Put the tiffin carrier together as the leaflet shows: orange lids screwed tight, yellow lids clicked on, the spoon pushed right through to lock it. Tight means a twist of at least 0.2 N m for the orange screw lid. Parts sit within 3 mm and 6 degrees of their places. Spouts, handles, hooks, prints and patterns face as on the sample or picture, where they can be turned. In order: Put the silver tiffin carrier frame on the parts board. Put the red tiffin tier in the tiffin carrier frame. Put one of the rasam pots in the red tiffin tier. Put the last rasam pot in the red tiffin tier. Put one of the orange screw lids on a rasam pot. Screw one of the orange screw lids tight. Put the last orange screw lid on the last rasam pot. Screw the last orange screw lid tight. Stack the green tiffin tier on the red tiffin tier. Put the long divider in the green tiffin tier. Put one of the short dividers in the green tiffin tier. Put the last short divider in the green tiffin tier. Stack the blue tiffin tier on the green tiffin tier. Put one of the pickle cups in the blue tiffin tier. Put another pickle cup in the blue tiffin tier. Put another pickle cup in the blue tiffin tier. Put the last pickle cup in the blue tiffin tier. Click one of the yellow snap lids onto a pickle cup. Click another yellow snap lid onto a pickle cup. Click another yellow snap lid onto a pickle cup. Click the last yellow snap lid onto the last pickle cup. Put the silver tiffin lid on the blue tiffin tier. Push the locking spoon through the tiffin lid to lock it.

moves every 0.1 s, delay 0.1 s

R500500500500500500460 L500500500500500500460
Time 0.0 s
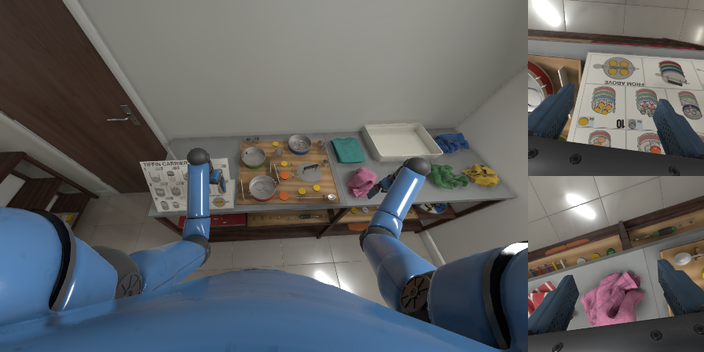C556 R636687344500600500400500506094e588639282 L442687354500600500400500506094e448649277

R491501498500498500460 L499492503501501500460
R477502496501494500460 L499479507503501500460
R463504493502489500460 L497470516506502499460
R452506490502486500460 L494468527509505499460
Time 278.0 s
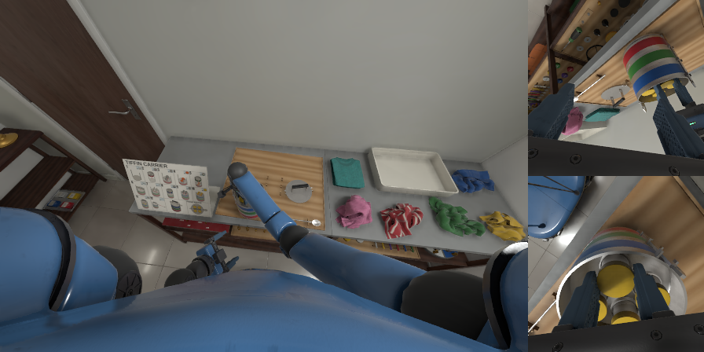C556 R477697346500600500430500572041e526639283 L470678288536574557453462579094e457618177

R499500500
R499500499
R499500498
R500500498
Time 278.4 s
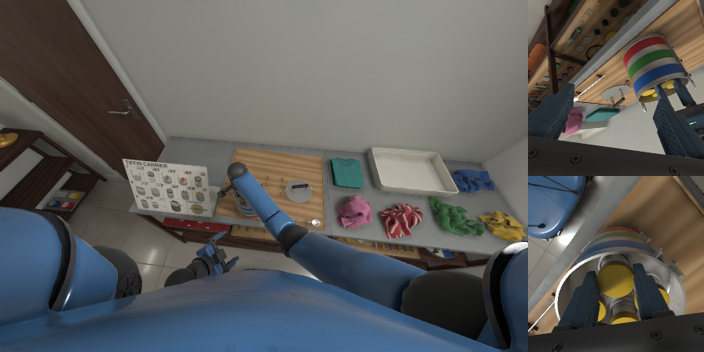C556 R477697346500600500430500572041e526638283 L470678288536574557453462579094e457618177

R502500499
hold
R502500501
hold
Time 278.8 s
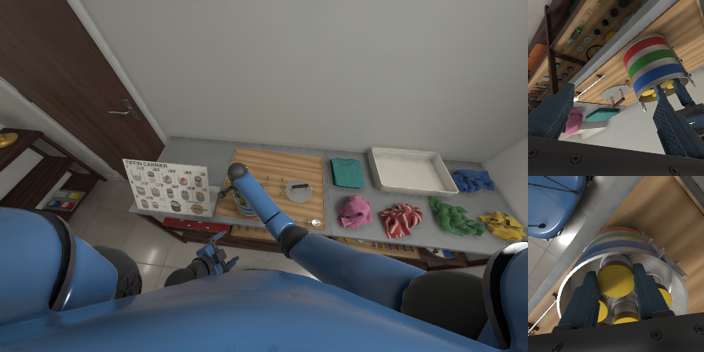C556 R477697345500600500430500572041e527639282 L470678288536574557453462579094e457618177

R500500502
R499500502
R498500501
R499500499
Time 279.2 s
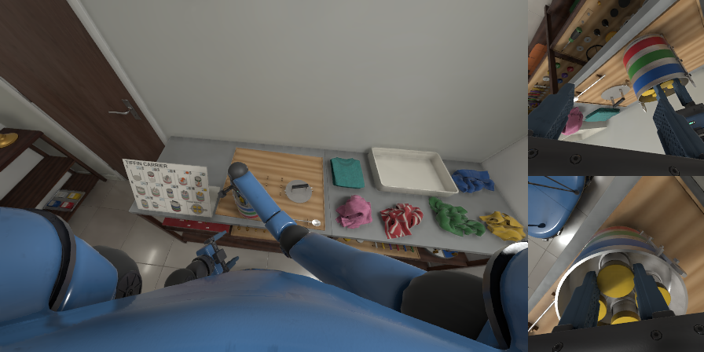C556 R477697346500600500430500572041e526638283 L470678288536574557453462579094e457618177

R500500498
hold
hold
hold
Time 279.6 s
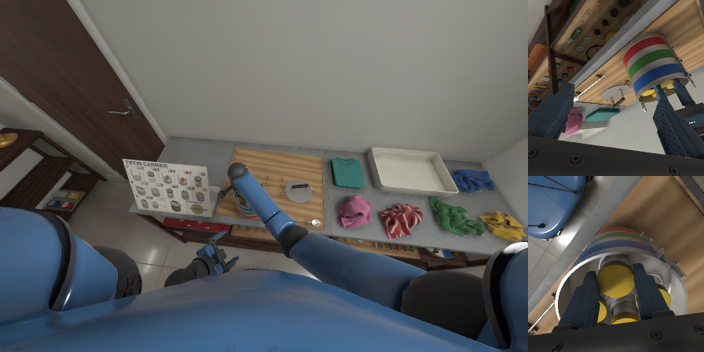C556 R477698346500600500430500572041e526639283 L470678288536574557453462579094e457618177

R500500500
R500502500
R500503500
hold
hold
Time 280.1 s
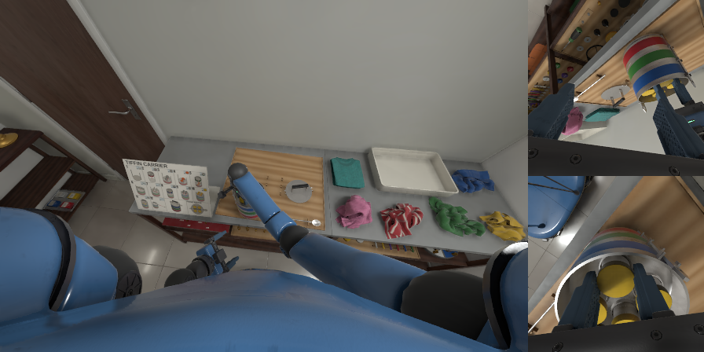C556 R477698346500600500430500572041e526639283 L470678288536574557453462579094e457618177

R501505499499500499500
R501509498
R502513498499500499500
R502516498
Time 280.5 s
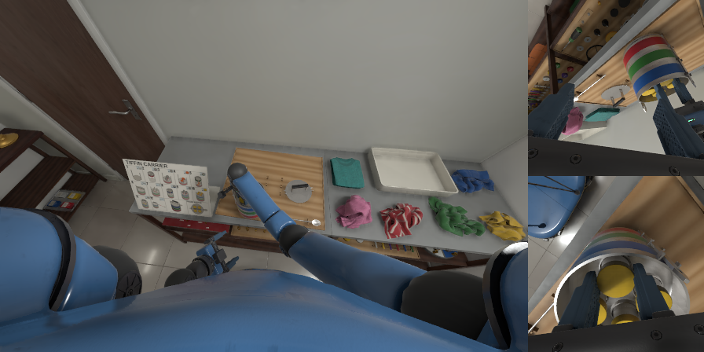C556 R477699346500600500430500572041e526638284 L470678288536574557453462579094e457618177

R502516498
hold
hold
hold
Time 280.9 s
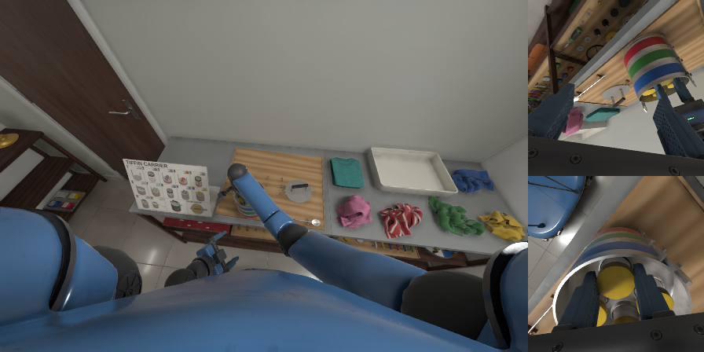C556 R477700347500600500430500572041e525638284 L470678289536574557453462579094e457618178

R501506499499500499510
R501501499500500500509
R500500500
R500500500
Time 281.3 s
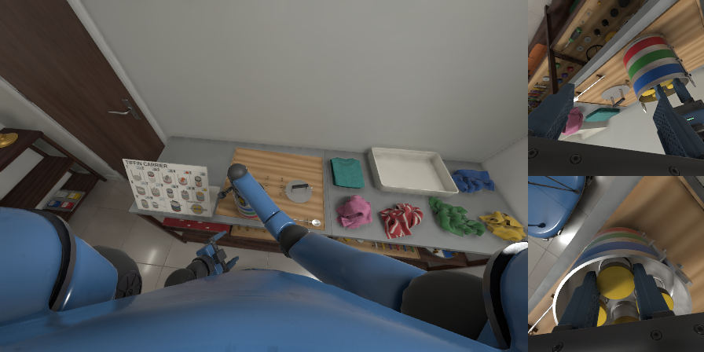C556 R477699345500600500430500572041e526638283 L470677288536574557453462579094e457618177

hold
hold
hold
hold
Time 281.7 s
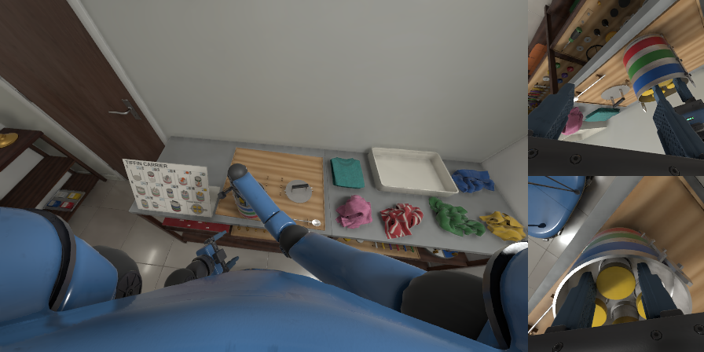C556 R477699346500600500430500572050e526638283 L470677288536574557453462579094e457618177

hold
hold
R501485501
R503471505500498500485
R509470520500492500500
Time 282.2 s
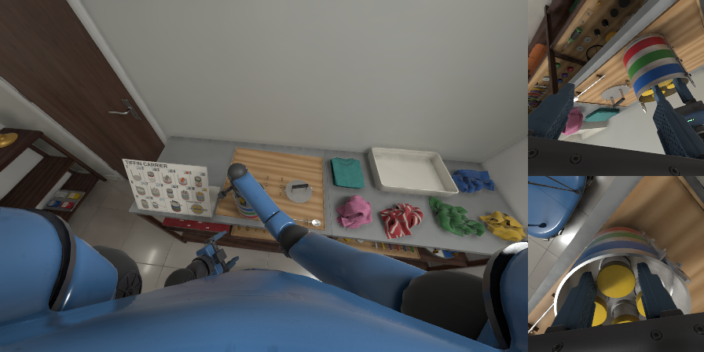C556 R477697346500600500430500572050e526638283 L470677288536574557453462579094e457618177

R515476535500486500500
R519487541500483500500
R520497541500482500500
R520502533500482500500
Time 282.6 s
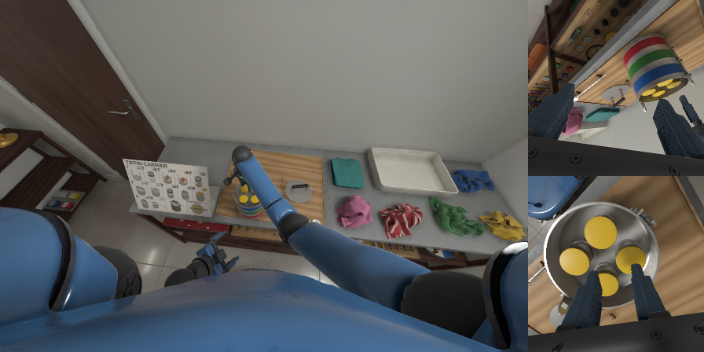C556 R482687357500600500420500560037e526633292 L470677288536574557453462579094e457618177

R520503523501481500500
R520503515501481500500
R520504510500482500500
R520505509500482500500
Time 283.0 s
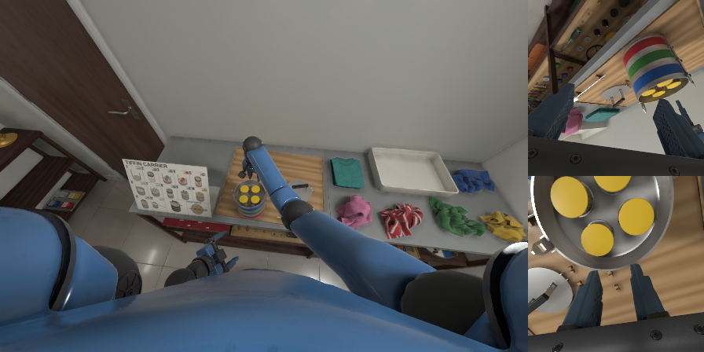C556 R492688370500600500405500531035e528628299 L470678288536574557453462579094e457617177

R519505508500481500500
R519505507500481500500
R520506505500481500500
R520506504500481499500
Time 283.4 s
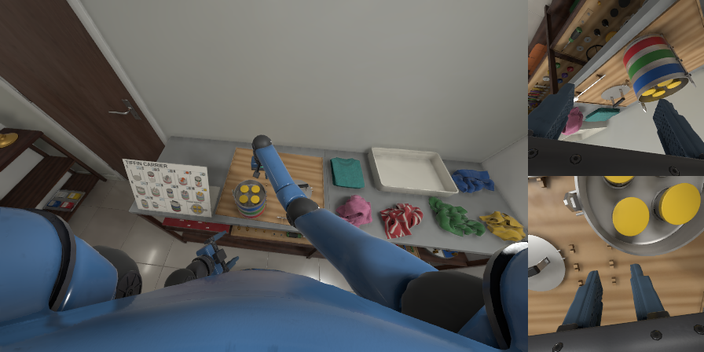C556 R499690374500600500400500506035e532628301 L470677288536574557453462579094e457618177

R520505503501482499500
R519505502501482500500
R519506502500481500500
R519506502500481500500
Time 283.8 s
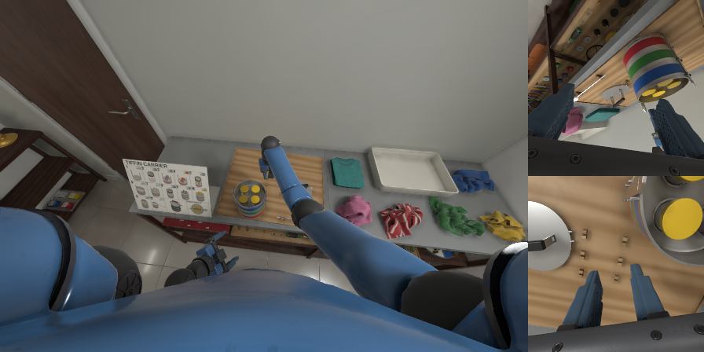C556 R508692376500600500403500478035e537630300 L470678288536574557453462579094e457618177

R520506502500482500500
R520506501500482500500
R520506500500481500500
R519506500500481500500
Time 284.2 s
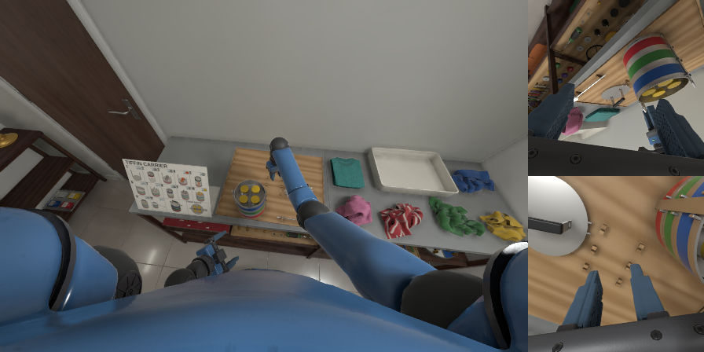C556 R517695377500600500413500451035e541632300 L470678288536574557453462579094e457618177

R519506500500481500500
R520506499500481499500
R520506499500482499500
R519506500500482500500
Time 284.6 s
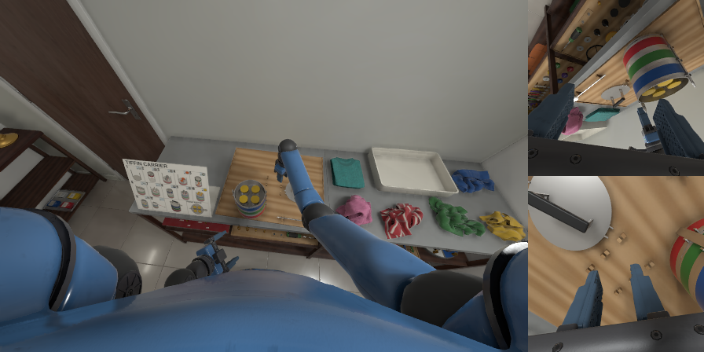C556 R527698377500600500434500425035e545634299 L470678288536574557453462579094e457618177

R519506500500481500500
R520506499500481500500
R520506499500482500500
R519506499500482500500
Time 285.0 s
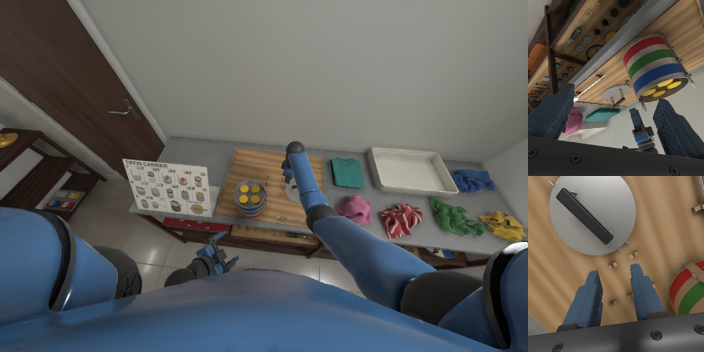C556 R535701377500600500455500411035e549635298 L470678288536574557453462579094e457618177

R519506499500481500500
R519506500500481500500
R520506500500482500500
R519506499500482499500
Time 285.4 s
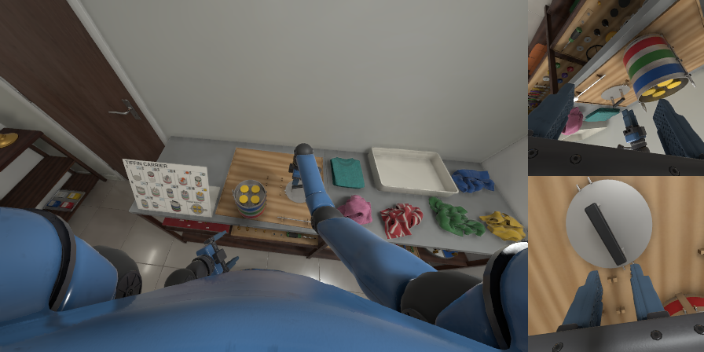C556 R544704376499600500486500401035e552635297 L470678288536574557453462579094e457618177

R517505499500483499500
R512503500500488500500
R508502500500493500500
R504501500500496500500
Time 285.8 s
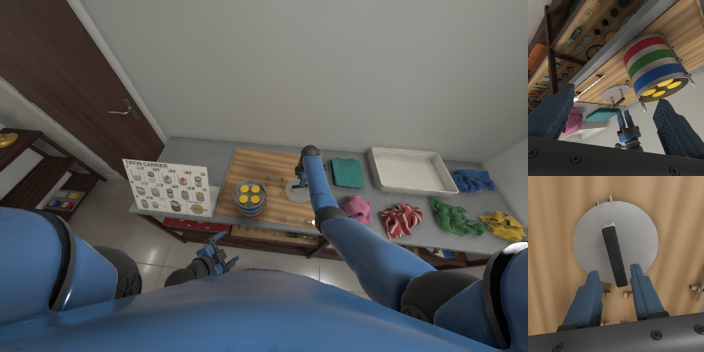C556 R551706376500600500509500400035e555636297 L470678288536574557453462579094e457618177

hold
hold
hold
hold
R499510499
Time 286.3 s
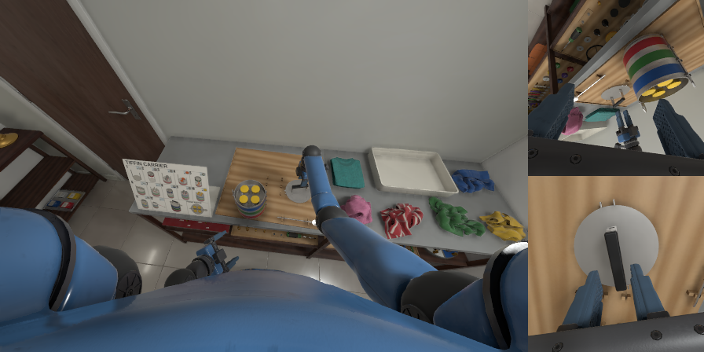C556 R553707376500600500514500401035e556636297 L470678288536574557453462579094e457618177

R499521499
R499524500
R500522501
R500519500
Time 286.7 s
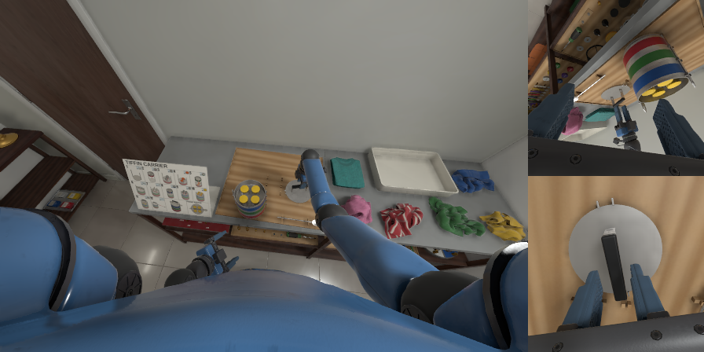C556 R553713376500600500514500401035e555634299 L470678288536574557453462579094e457618177

R500514500
R500507500
hold
hold
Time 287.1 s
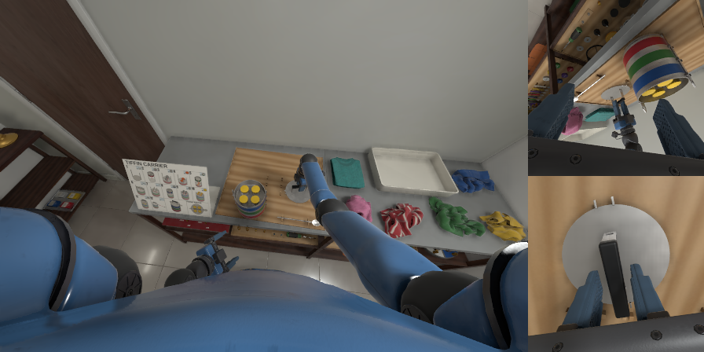C556 R553721376500600500514500401035e555632302 L470678288536574557453462579094e457618177

R500499500500500500465
hold
hold
hold
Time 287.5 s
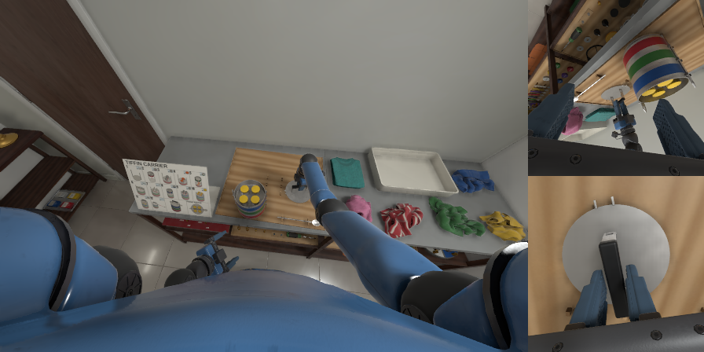C556 R553720376500600500514500401019e555632302 L470678288536574557453462579094e457618177

hold
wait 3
R500488500
R499474500
R498462499501500500500
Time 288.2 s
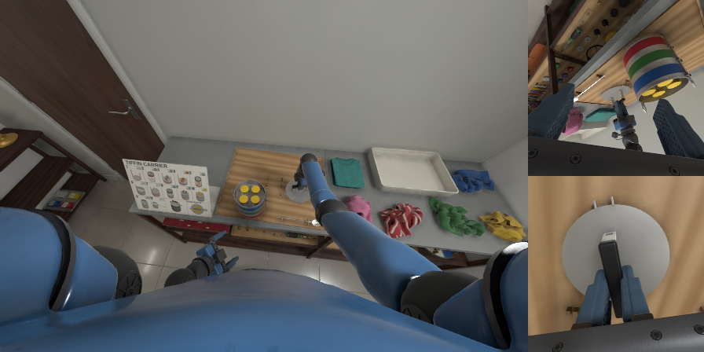C556 R553718376500600500514500401017e555633301 L470678288536574557453462579094e457618177

R497453499
R493449497501501502500
R488449496502501503500
R482451495504501504500
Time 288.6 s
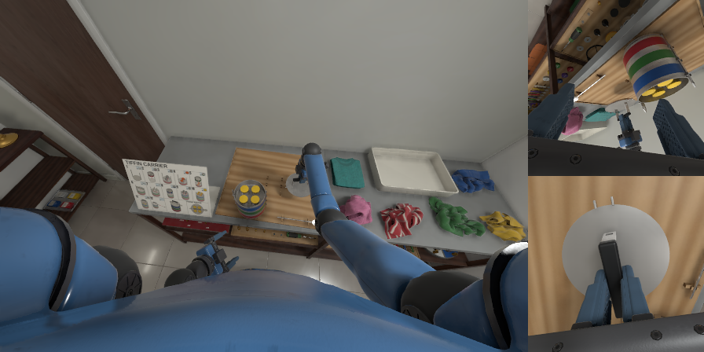C556 R551699376499600502513502401017e555637295 L470678288536574557453462579094e457618177

R475455493506502505500
R467461491507502506500
R460466489508502507500
R455472486508502508500
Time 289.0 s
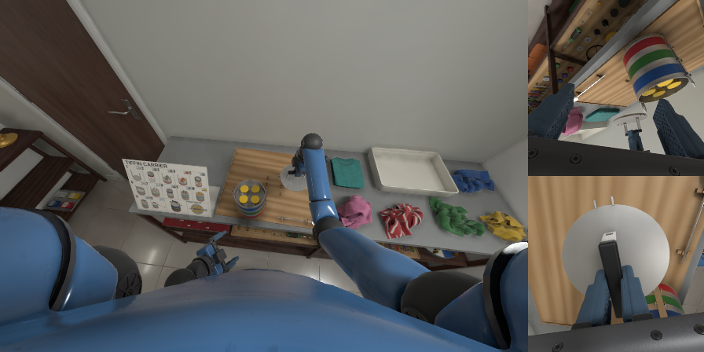C556 R542681373493599509511510401017e553641289 L470678288536574557453462579094e457618177

R453476485506502508500
R453480484503502507500
R452484483499502506500
R451488482495502505500
